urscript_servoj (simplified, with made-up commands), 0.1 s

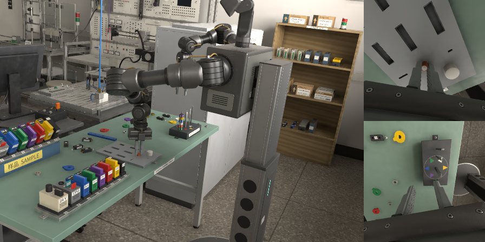R joints 110 42 -120 108 -70 10 50, 504 -321 242, 0 0 -100, -97 -24 0, 39. L joints 78 20 -113 100 -65 -16 -53, 448 156 32, 0 0 -100, -67 -74 0, 13. Torso joints 804. Base. Camera -517 1531 761, 45 -84 -31, -86 -50 9
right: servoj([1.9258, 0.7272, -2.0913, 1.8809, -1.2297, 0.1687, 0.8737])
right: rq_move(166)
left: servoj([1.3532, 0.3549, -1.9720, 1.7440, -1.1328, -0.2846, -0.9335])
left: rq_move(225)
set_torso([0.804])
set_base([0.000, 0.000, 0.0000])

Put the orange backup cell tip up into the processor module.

right: servoj([1.9219, 0.7283, -2.0924, 1.8820, -1.2267, 0.1640, 0.8740])
left: servoj([1.4238, 0.3645, -1.9612, 1.8227, -1.1733, -0.2455, -0.8650])
left: rq_move(237)
set_torso([0.806])
set_base([0.000, 0.000, 0.0004])
